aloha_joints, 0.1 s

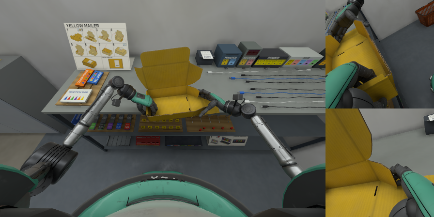R joints -3 38 -4 104 87 -43 9, 468 -184 904, 4 84 -55, 100 -1 5, 96, tips 14 -27 114, 20 129 107, 4 125 113, -13 122 112, -29 118 91. L joints 29 25 -28 92 73 -88 -53, 421 79 871, -17 -7 -98, -5 100 -7, 11, tips 16 -43 122, 21 -69 125, 4 -69 124, -12 -69 120, -28 -69 109. Torso joints 313. Base. Head 0 50. Camera 101 0 1360, 60 0 -80, 0 -100 0
[0.502, 0.433, -0.488, 1.609, 1.273, -1.544, -0.928, 0.11, 0.016, -0.043, 0.122, 0.021, -0.069, 0.125, 0.004, -0.069, 0.124, -0.012, -0.069, 0.120, -0.028, -0.069, 0.109, -0.052, 0.672, -0.064, 1.814, 1.527, -0.748, 0.165, 1.00, 0.014, -0.027, 0.114, 0.020, 0.129, 0.107, 0.004, 0.125, 0.113, -0.013, 0.122, 0.112, -0.029, 0.118, 0.091, 0.313, 0.000, 0.000, 0.000, -0.001, 0.874]

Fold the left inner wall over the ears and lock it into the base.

[0.540, 0.402, -0.493, 1.517, 1.313, -1.586, -0.920, 0.00, 0.017, -0.062, 0.113, 0.020, -0.054, 0.121, 0.004, -0.064, 0.123, -0.012, -0.069, 0.121, -0.028, -0.070, 0.109, -0.051, 0.672, -0.065, 1.813, 1.527, -0.749, 0.164, 1.00, 0.015, -0.025, 0.115, 0.021, 0.126, 0.108, 0.004, 0.124, 0.113, -0.013, 0.122, 0.111, -0.029, 0.118, 0.091, 0.313, 0.000, 0.000, 0.000, 0.001, 0.873]
